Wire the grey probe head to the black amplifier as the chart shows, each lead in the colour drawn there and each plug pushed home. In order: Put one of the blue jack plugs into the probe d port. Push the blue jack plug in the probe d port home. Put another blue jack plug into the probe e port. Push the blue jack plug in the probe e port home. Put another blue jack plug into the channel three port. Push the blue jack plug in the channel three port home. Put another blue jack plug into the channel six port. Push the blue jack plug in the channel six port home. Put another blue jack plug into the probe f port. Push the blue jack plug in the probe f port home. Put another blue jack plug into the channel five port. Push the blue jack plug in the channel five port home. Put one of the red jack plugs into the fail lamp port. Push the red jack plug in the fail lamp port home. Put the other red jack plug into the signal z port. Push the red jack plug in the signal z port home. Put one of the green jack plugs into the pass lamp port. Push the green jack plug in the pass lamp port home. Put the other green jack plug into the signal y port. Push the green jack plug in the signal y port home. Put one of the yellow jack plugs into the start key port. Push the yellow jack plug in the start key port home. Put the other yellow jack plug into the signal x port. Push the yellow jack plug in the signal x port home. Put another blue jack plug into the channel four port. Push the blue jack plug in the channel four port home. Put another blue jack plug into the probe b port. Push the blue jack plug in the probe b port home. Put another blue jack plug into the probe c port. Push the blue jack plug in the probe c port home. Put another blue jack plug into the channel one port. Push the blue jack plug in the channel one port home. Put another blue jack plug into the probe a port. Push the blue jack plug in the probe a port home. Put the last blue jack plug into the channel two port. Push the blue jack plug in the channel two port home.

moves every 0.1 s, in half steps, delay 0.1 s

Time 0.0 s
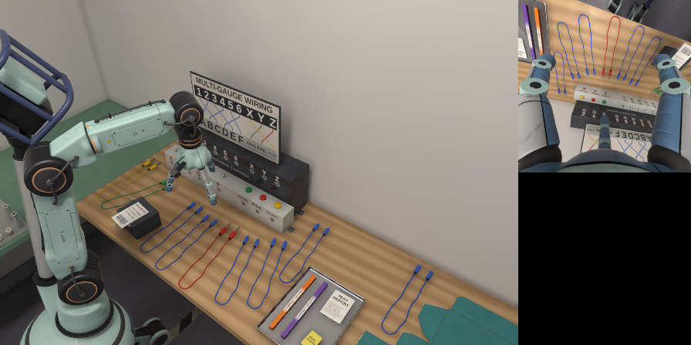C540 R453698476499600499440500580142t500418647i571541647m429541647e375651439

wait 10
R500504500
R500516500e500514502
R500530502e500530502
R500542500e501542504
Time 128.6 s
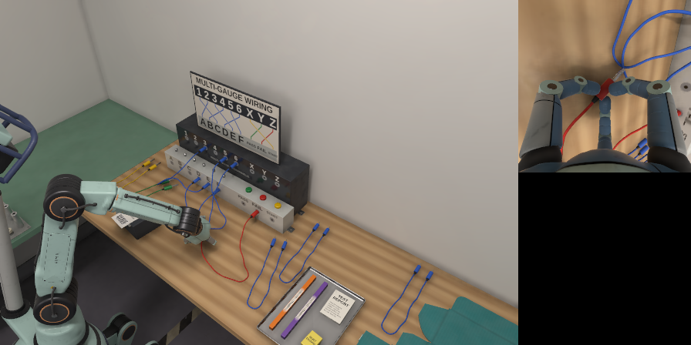C540 R443786504505587550590475535015t500484632i513507631m487508632e364690456

R536442456510518498500t500506497i497498498m506494495
R552430467514526497500m507493495
R560424475518530496500t500507496i497498499m508493494
R563422477517530494500m508492493
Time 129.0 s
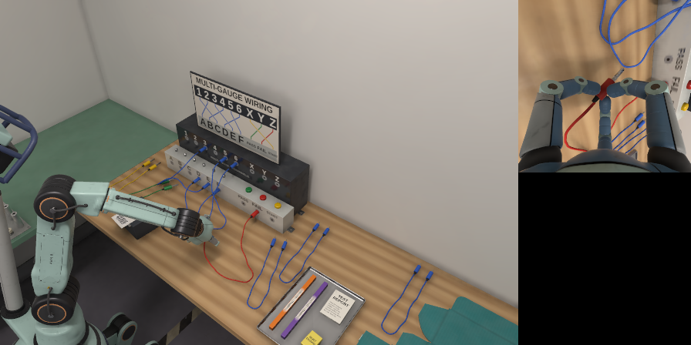C540 R452772496514582556594471518012t500485632i510506629m487509632e362689454

R563424477517530492500t500508495i497498499m509491492
R563424479517530492500
R563422479517532492500t500509494i497498499m510490491
R563422479516532490500i496498498m511489490
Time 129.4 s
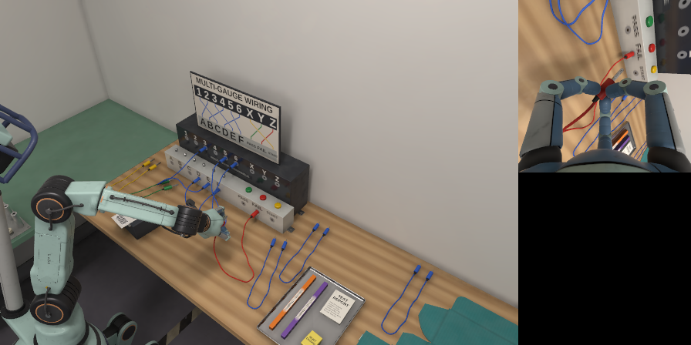C540 R466756491531573560594466493012t500485633i509505628m487509632e362689453

R561428487514528489500t500510493
R558442504511524492500
R555462540504516497500i498499500m511488489
R550488575495504503500
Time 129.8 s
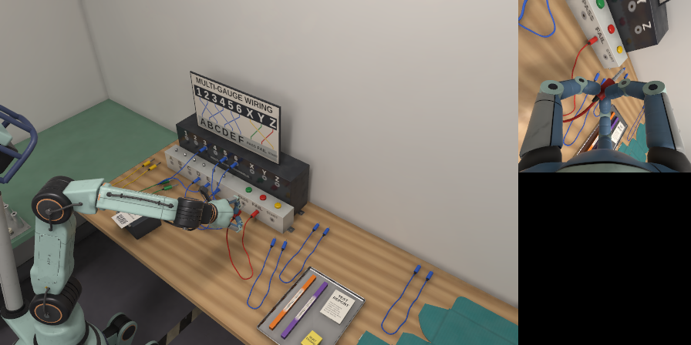C540 R480741490547566559588463472011t500485633i508505627m487508633e365690453

R550498594491500506500
R551500596491500506500i499500501m511487489
R548504592493500506500
R547514590493500506500
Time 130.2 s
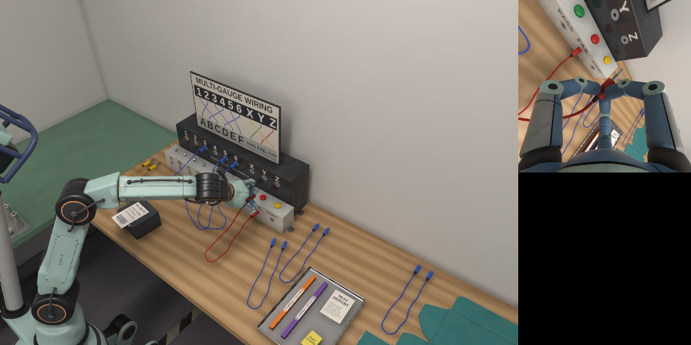C540 R491741510543572554590466474011t500485633i508505628m487508633e380697458

R542538575493500506500i500500502
R535562558495500503500
R524564538
R515552521500500500500t500509493i502502503m510487489
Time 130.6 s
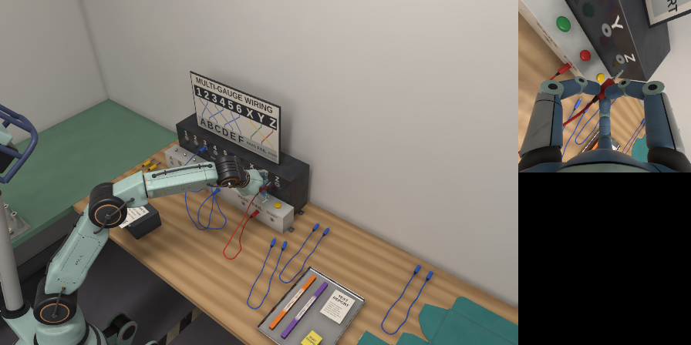C540 R499751525540577550591468475011t500485633i508505628m487508633e392707465

R506528507t500510492i501501502m511486488
Rt500507494i505503505m508490492
hold
Rt500508494
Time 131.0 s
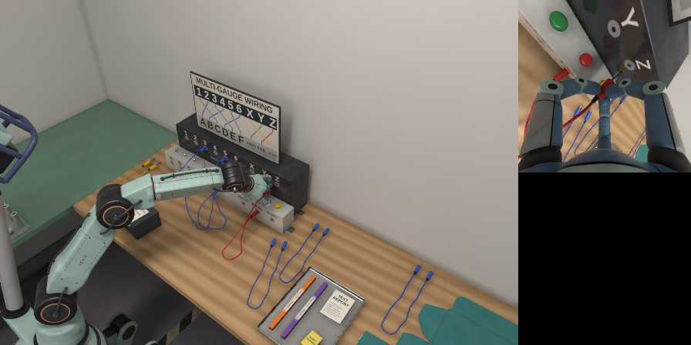C540 R500756526540577550591468475013t500485632i510506630m486508633e393708465

Ri501500501
hold
Ri499499499
hold
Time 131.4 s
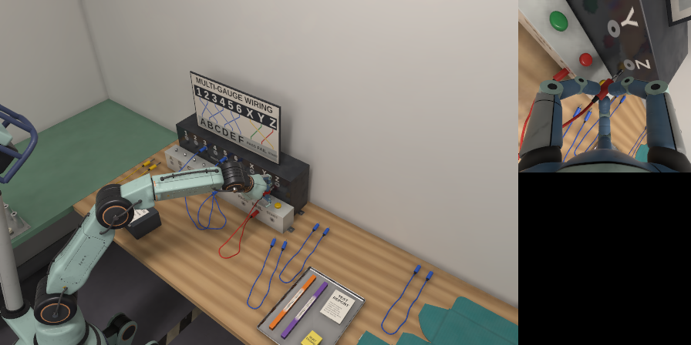C540 R500756526540576550591468475014t500485632i512507632m486508632e393708465

R505500503
R512500510
R517502513
R513502512
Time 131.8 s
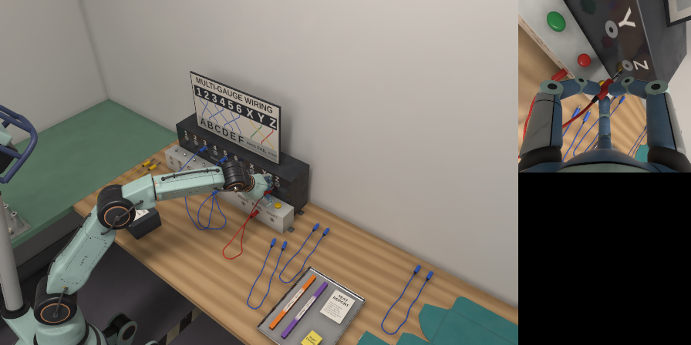C540 R502756528540577550591468475014t500485632i512507632m486508632e395710466

R508500509t500509494i498498499
R506500507
R506500507
R506500507
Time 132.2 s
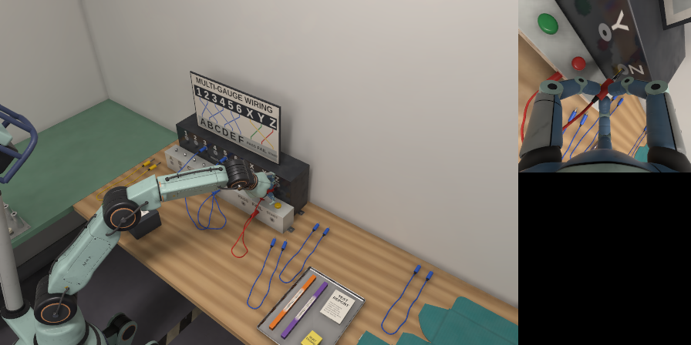C540 R504756530540577550591468475014t500485632i512507631m486508632e397712467

R503498505504502497500
R500500502512504491500
R498498500514504489500
R500498500509502492500
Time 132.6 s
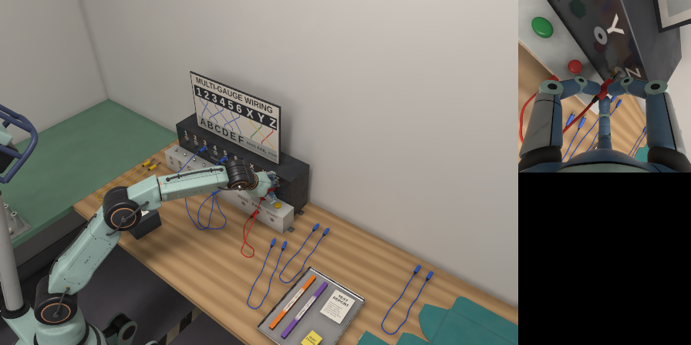C540 R504756531544572553590466472013t500485632i511506631m487508632e394709466

R503498504505500495500i495498496m509491492
R506498507505502497500t500506496i499500498m506494495
R506498509507502494500t500505497i502501501
R506500511509502494500t500506496i501500500m507493494
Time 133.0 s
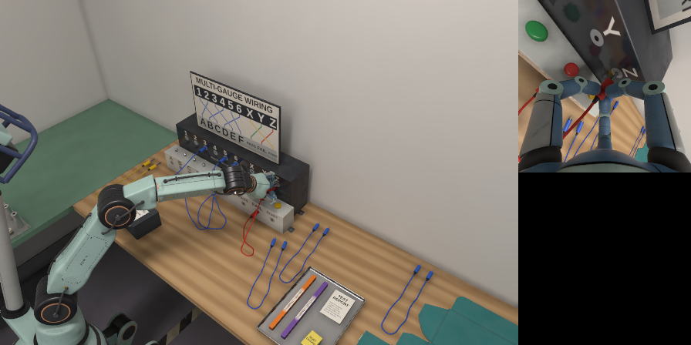C540 R505755532547568556588464469011t500485632i509505628m487508632e393709466

R506500509507502494500t500508495i498499498m508492493
Ri496498497m509491493
Rt500509494i495498497m510490492
Rt500510493i496498497m511489490
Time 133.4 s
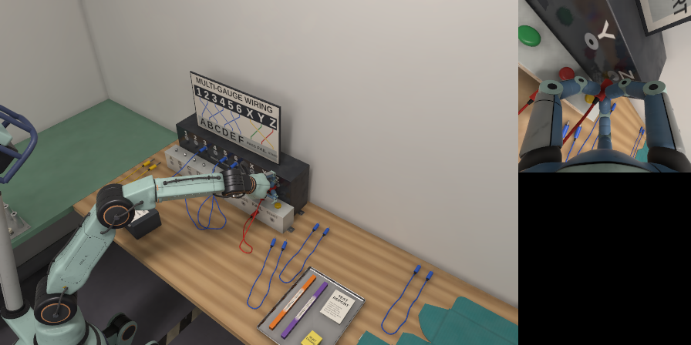C540 R506755533550564558587463467010t500484632i507504627m487508632e393708466

Rt500511493
Ri497498498
hold
hold
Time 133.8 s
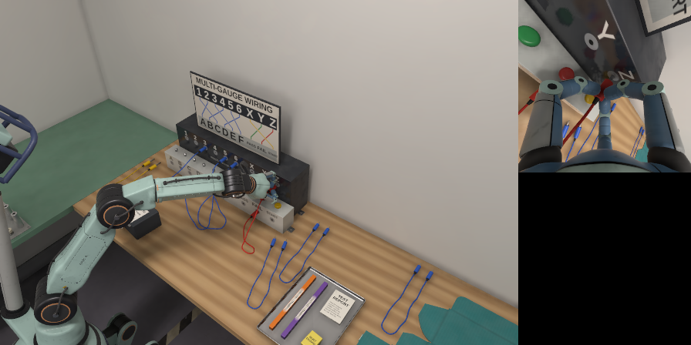C540 R506755533550564558587462467010t500485632i507504626m487508632e393708466

R500500500
R498500498t500508495i498499499m509492493
Rt500503499i499500500m503497498
Rt500499500i501500500m499500500
Rt500496500i503502500m497501500
hold
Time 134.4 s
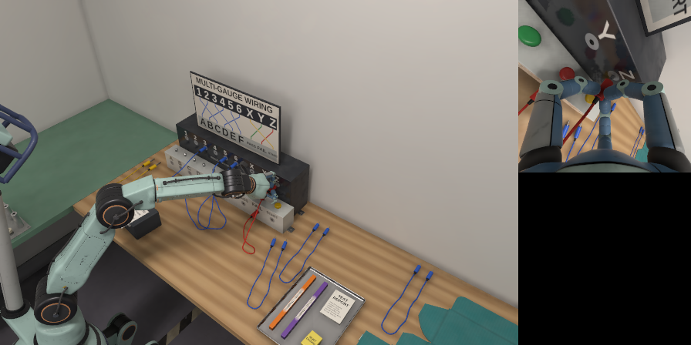C540 R506755532550564558587462467011t500484633i507504626m486509633e392708466

hold
hold
Ri503502502
Ri505503504
R495502495500498500500i506503505
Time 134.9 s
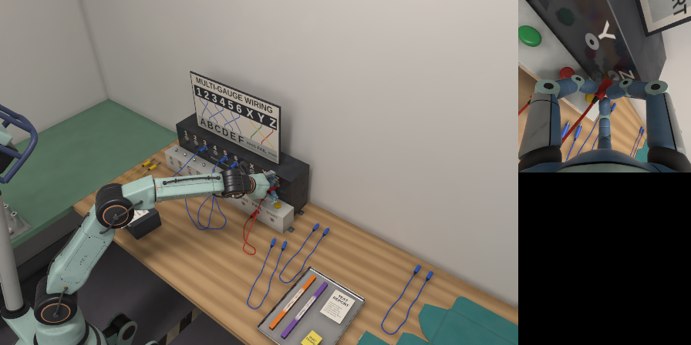C540 R506755532550564558587462467018t500481632i511507627m484509632e392708466

R489504488500496500500
R488506484500496500500
R488508484498496498500
R494506491i501501501
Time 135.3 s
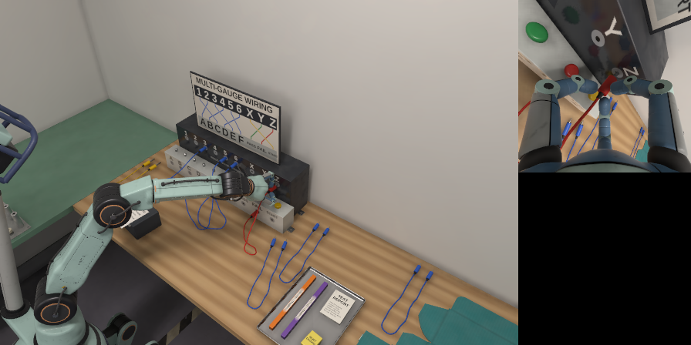C540 R504756530549564559587462469021t500481632i515509632m484509632e390706464

R498502498500498500500
hold
R500500500t500505500i496497500m504498500
hold
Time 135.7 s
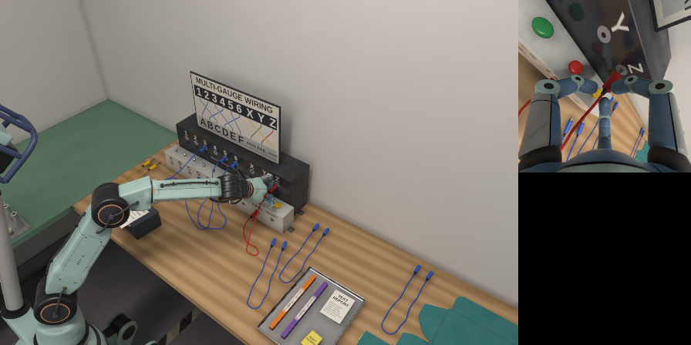C540 R503757529548564560588462470022t500481632i516510632m484509632e390706464

Rt500505500i496497500m504498500
Rt500504500i501500500m504498500
Rt500504500m504498500
Rt500504500m504497500
